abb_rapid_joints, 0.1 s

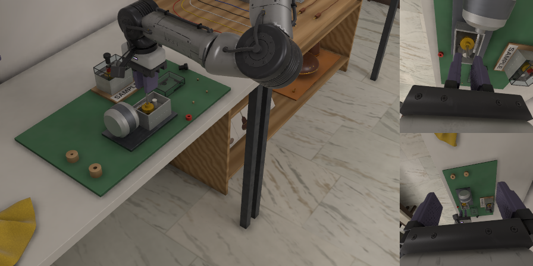R joints 85 9 -87 68 -96 91 -121, 609 1 370, 0 0 -100, 0 -100 0, 94. L joints 45 33 -94 124 43 -89 93, 272 83 134, 0 0 -100, -2 -100 0, 19. Torso joints 515. Camera 950 783 833, -58 -46 -67, -61 79 -1
T_ROB_R: MoveAbsJ [85.0,8.9,-86.6,67.8,-95.6,90.5,-121.2], vmax, fine, tool0;
T_ROB_R: g_MoveTo 94.0;
T_ROB_L: MoveAbsJ [44.9,32.5,-94.2,124.5,42.7,-88.8,92.7], vmax, fine, tool0;
T_ROB_L: g_MoveTo 18.7;
Set_torso [515.1];

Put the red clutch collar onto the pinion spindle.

T_ROB_R: MoveAbsJ [85.1,8.9,-86.6,67.8,-95.5,90.6,-121.2], vmax, fine, tool0;
T_ROB_L: MoveAbsJ [45.6,34.7,-96.5,127.8,41.8,-88.4,89.2], vmax, fine, tool0;
T_ROB_L: g_MoveTo 33.6;
Set_torso [514.3];
